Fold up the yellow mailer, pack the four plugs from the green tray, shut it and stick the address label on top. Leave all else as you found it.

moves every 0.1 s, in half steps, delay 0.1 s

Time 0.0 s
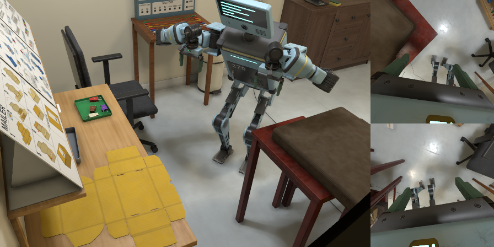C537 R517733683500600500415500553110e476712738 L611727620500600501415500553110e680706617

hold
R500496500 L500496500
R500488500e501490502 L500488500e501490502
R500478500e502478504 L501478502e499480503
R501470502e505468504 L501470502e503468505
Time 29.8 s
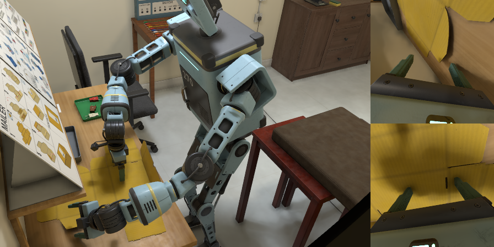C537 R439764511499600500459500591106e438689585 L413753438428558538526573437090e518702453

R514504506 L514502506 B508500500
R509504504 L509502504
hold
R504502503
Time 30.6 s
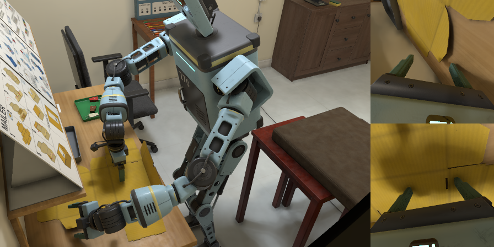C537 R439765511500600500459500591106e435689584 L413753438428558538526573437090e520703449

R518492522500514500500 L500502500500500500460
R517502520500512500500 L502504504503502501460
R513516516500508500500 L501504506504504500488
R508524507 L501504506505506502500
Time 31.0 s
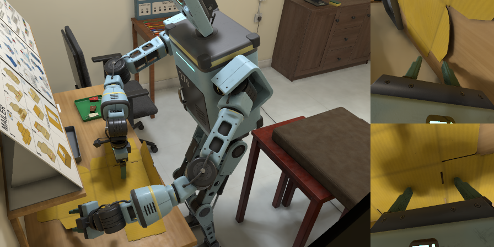C537 R442764514499600500466500594106e433689588 L413753438428557539526574438043e520703449

R504526503 L501502506505506502528
R504528503 L501506506506504499500
L500506504506504499530
L499504503505506502500
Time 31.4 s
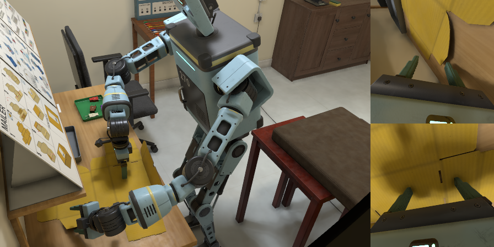C537 R443765515499600500467500595106e433690588 L413753440429555544523577440068e517703451

L498502505505506502500
L496500509505502502500
L495500512
L494502514503500501500
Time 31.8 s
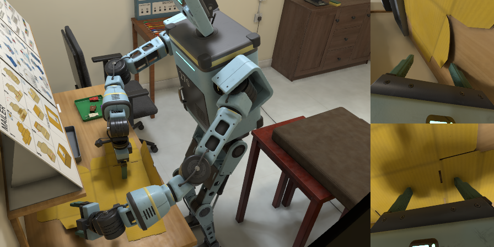C537 R443765515499600500467500595106e433690588 L413754441430553548520579443090e515703453

L493498513505500502500
L492490515505500502500
L491480513505500502500
L490478516505500502500
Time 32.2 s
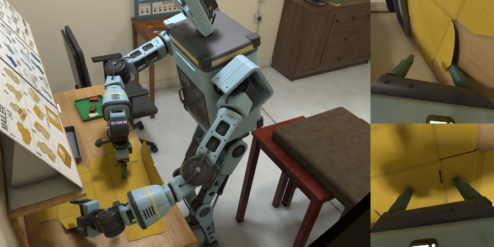C537 R443765515499600500467500595106e433690588 L412753445430551550520581445090e516705453

L490482521
L492492515503502501500
hold
L498500501
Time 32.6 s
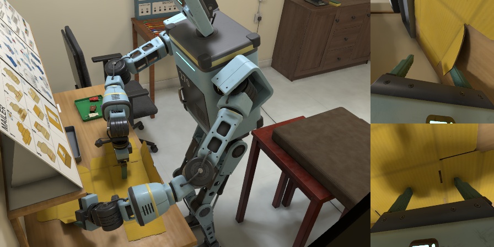C537 R443765515499600500467500595106e433690588 L411749448429549551519583447090e517705452

hold
hold
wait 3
L500502500
hold
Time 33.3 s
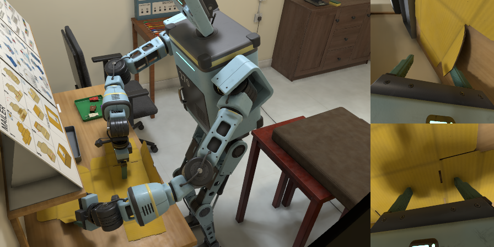C537 R443765515499600500467500595106e433690588 L411749448429548552518583447090e517705452

L500502500
hold
hold
L497504515498500505500
L495504530496502513500
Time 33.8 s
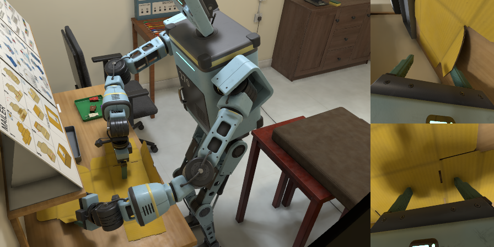C537 R443765515499600500467500595106e433690588 L411749449429548552518583447090e518705452

L500492531492504524500
L509478522489504532492
L516468514491502536500
L520464508494502537483
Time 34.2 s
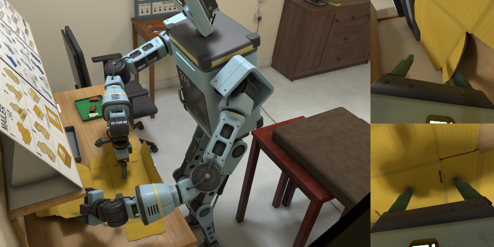C537 R443765515499600500467500595106e433690588 L412748454423540550504581442086e525710452

L522464507493506535500
R503528501501500497500 L524464508492512533484
L530464505489514532500
L531468509487518531481
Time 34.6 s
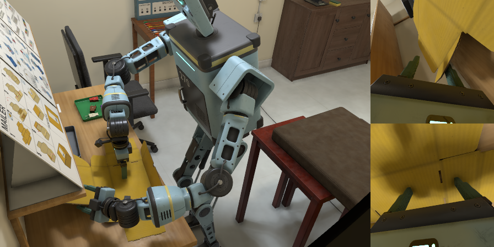C537 R443765515500600500468500595106e433690588 L417740455417522551481575437055e534716452

L532472506483520529500
L533476508480520523481
L530480502480524517500
R504528503500500500500 L529484503480528510489
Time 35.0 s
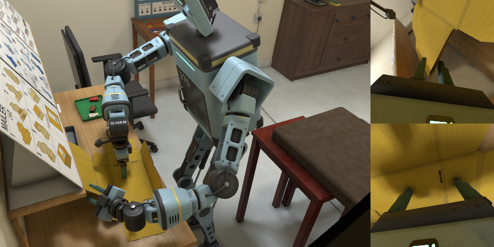C537 R443765515500600500468500595106e433690588 L425734456420513559459560431023e539718453

R503526501497500508500 L525486501481530507500
R503524501496500513500 L523486506482532509500
R503524501495500516500 L524486503485532510500
R503522501495500516500 L524484503488532511500
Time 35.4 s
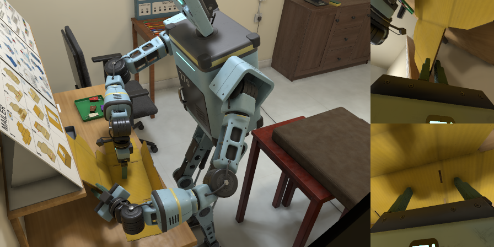C537 R443765515494600498468500595106e432690588 L431730456434517573440546434012e536713450

R503520501495500516500 L522486504488534508500
R503520501495500516500e501500497 L520488503486534507503
R503520501 L518488504486534507497
L519490506483532506497
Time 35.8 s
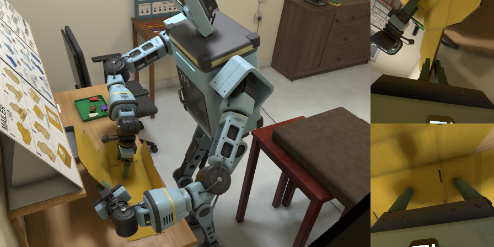C537 R443764515481598494468500595106e432688588 L436727457452522585422535447013e529708448

L518492509481532507500
L519492511479530508500
L519490515478526509500
L519492520473522509500
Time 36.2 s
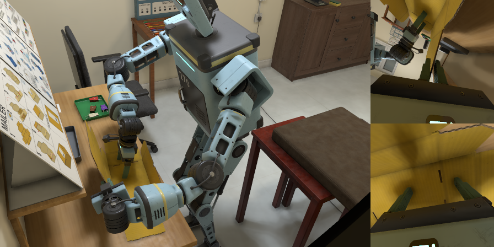C537 R443764515480598493468500595106e432688588 L440725458471532590410523463011e523702447

L520492526471520508500
L518492531471516508500
L515494537470510506500
L511494544467504506500
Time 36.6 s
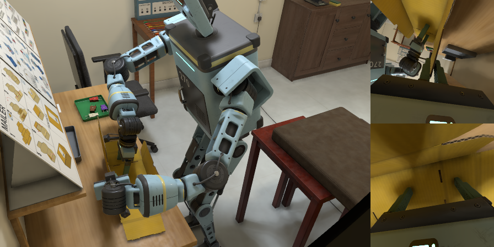C537 R443764515480598492468501595106e431688589 L445722463480550585404509472011e527700444

L508490538468496503500
L506490526472488498489
L500494513485490497500
L495498503
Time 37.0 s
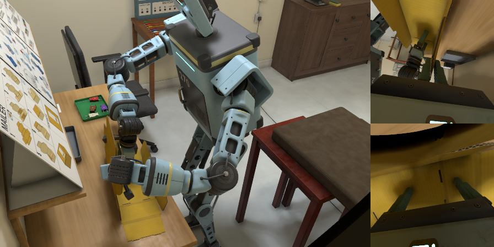C537 R443764515480598493468500595106e432688588 L447720471477568570405500469007e535698440

L496500500502500499500
L498502501
L499508503501500497500
L499514503
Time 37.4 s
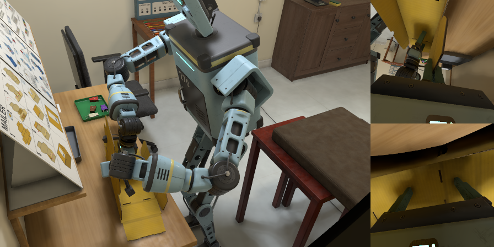C537 R443764515480598493468500595106e431688589 L446720471475569568406498467002e535698440

L499516503
hold
hold
R501510502500500500500 L500510504
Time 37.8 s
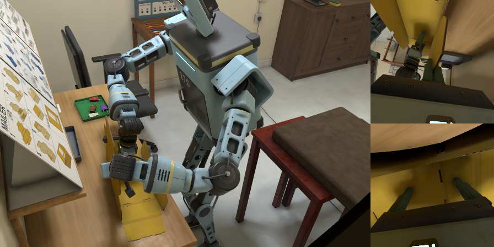C537 R443764515480598493468500595106e432688588 L446720470475569568406498467002e535698440

R500500500 L498506505
R500490500 L498506510500496496500
R497482499 L497506515500492496500
R490484503500496500500 L497506513499490498500
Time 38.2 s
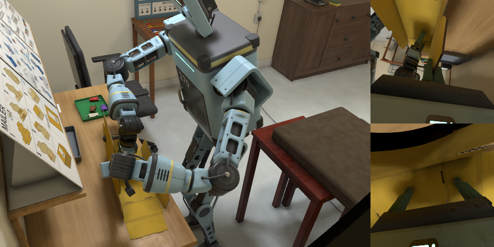C537 R443763515480598493468500595106e431688588 L446720472474569568406499465002e535698440

R482494509500492500500 L495506512499490498500
R479502511500490500500 L494508510499488498500
R479504511500488500500 L494512510498490501500
R480502510500488500500 L496512506498494501500
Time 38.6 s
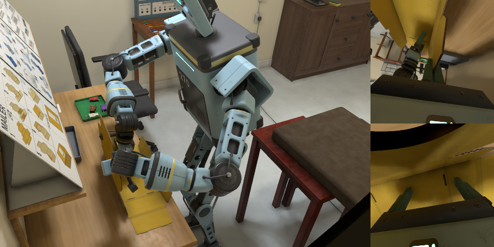C537 R439761517480598492462500593106e429686591 L445721474470569566409500458002e536699440

R482502509502490499500
hold
R496502500
hold
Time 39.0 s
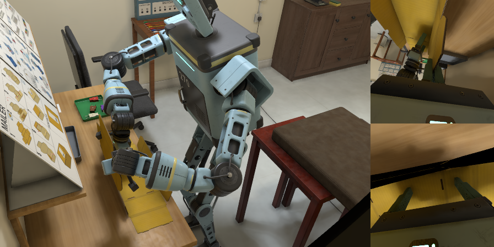C537 R436761518481598491457500590106e428685594 L445721475469569565410500457002e537699440

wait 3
R500502500
hold
hold
R500506478493500513500
R500508455488502524500e521500462 L500510500
R500506451488504524500 L500508500
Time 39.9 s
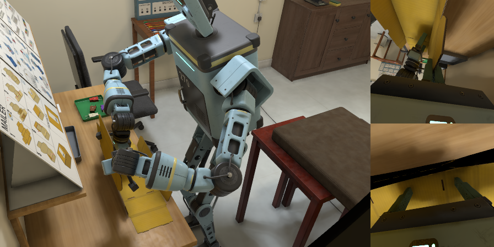C537 R436762516477597489457500590106e429686592 L445721475469569565410500457002e537699440

R494500458490502521500 L500504500
R490504476495500512500 L498504501499498498500
R485502488
R483502493
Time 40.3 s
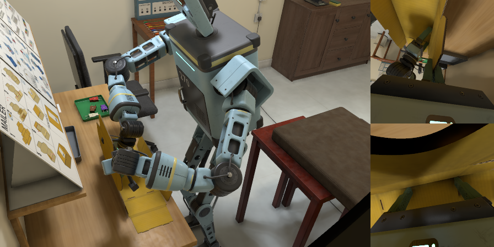C537 R435763508463592484459500591106e433686585 L445721475469569565410500457002e537699440

R483500493 L502506499
R488500495 L502510499
L502514499
hold
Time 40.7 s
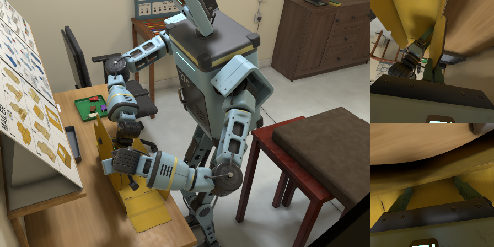C537 R432763506464592483458500591106e433686585 L444720475467569564411499455002e538699440

hold
R507486505
R519468515500502500497
R523458528499500494500e476472523
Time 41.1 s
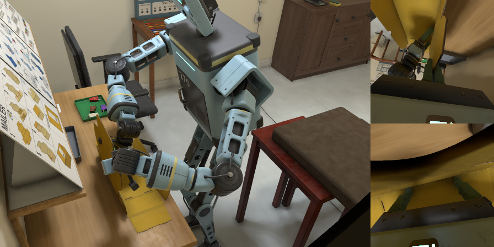C537 R433761507463591483458500591106e433686586 L444720475467569565410499455002e538699440

R518456545502498486500
R511452557503496479500
R507450566503494474497
R500454572503492474500
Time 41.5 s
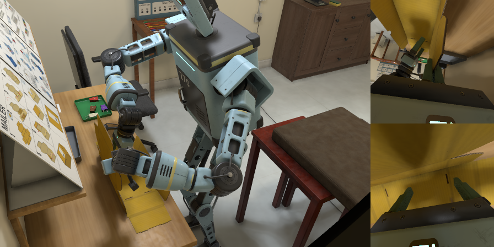C537 R437751516472594483457504590103e426680595 L444720475467569565410499456002e537699440

R494462572503492474500
R478474572498496479500e476482593
R462486571494498483497
R451496572493498486500
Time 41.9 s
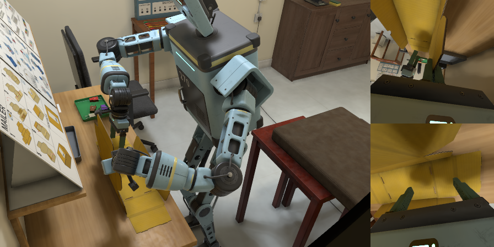C537 R436743532490598481454512588100e420675614 L444720475467569565410499456002e537699440

R446502570491498487500
R443502569492500488500
R446504566493500490500e508496586
R466502540495500494500
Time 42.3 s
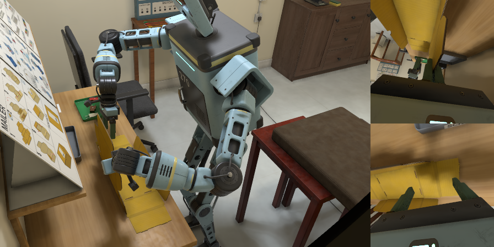C537 R425742548500597475455522586097e419676636 L444720475467569565410499456002e537699440

hold
hold
hold
hold
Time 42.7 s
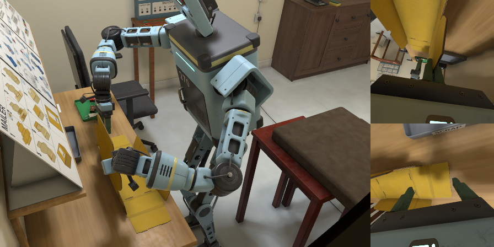C537 R420742553502596472456526586097e420675643 L444720475467569565410499456002e537699440

hold
R497500499
hold
hold
R499500498
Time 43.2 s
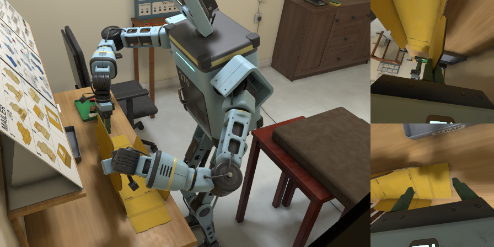C537 R420742553502596472456526586097e420675643 L444720475468569565410499456002e537699440

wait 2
R462512483496500497500
R426526468494502496500
R420536462494504496500
R434538462496504497500
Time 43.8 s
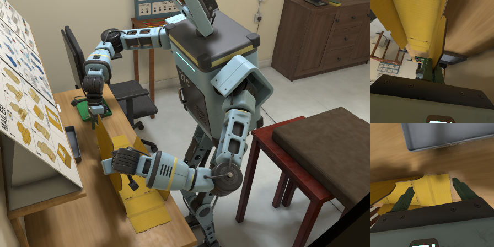C537 R410746548504595470457529586097e420677640 L444720475467569565410499456002e537699440

R463542463497502499500e502520454
R492546466
R509544478497502504500
R519534493496504509497
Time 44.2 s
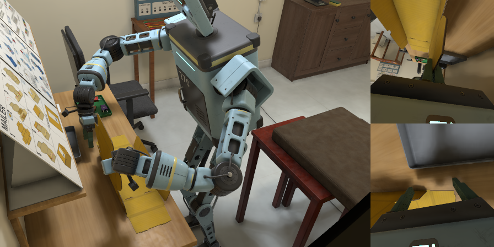C537 R404755541504595468458531586097e420682631 L444720475468569565410499456002e537699440

R527520509492504515500
R535510520490506521496
R543504519489508522500
R550506510490508521492
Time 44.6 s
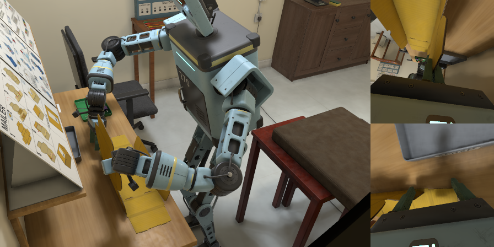C537 R410759544490592463458530586091e421685635 L444720475468569565410499456002e537699440

R556508496493506517500 L502514499
R557506484497504515489e503522485
R556510474503504514500e502522459
R550514466507502514487
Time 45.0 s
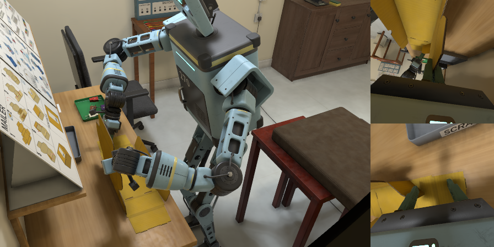C537 R422759542477588458458530586071e423689638 L445720475469569565410500456002e537699440

R542516454511502512500
R536520448513502512482
R525518443516502510500
R519520441517500507480e512506404
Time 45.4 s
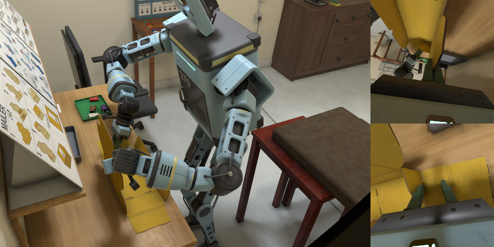C537 R431760533469588463457521588040e424693625 L445720475469569565410500456002e537699440

R513502437514500506500
R509502442514500506484
R501502445513498507500
R494502454512500505500
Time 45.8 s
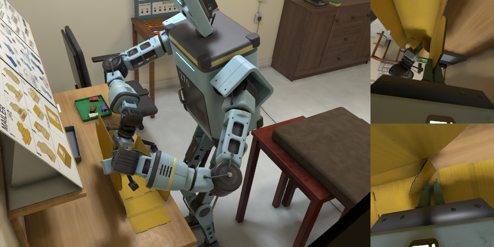C537 R434762520464589473457510590010e427695606 L444720475468569565410499456002e537699440

R492500466
R494496479
R501472493502498495500
R508446503505498488503e486466503
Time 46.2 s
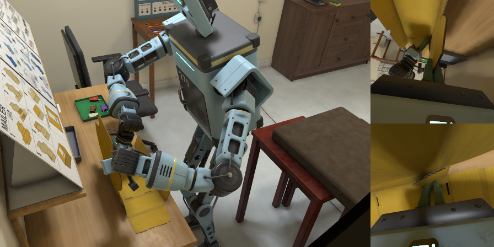C537 R432761514463590477457505590010e430694597 L444720475468569565410499456002e537699440

R511436508507500487503e484458504
R515438512507500487495e486464507
R522448525508498485500
R527458540510500484500
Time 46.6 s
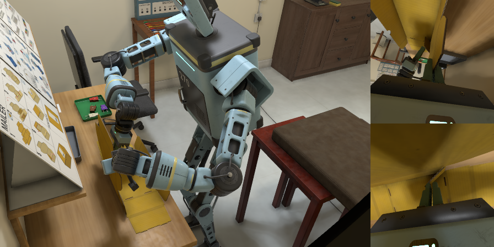C537 R435747516472594481456505590004e427687598 L444720475468569565410499456002e537699440

R537474560511500481500
R545486576511500478495
R551494582513498478500e485500550
R552498581514498479500e488500547
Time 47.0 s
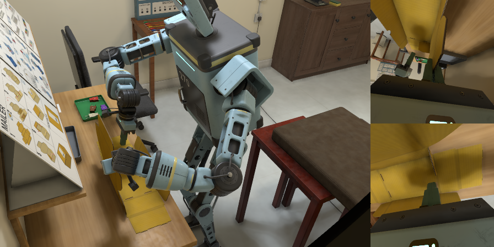C537 R444742530487598488456505590000e424685606 L444720475468569565410499456002e537699440

R552506577512500483500
R554516571507500487500
R559524567505500488500
R555526560506500490500
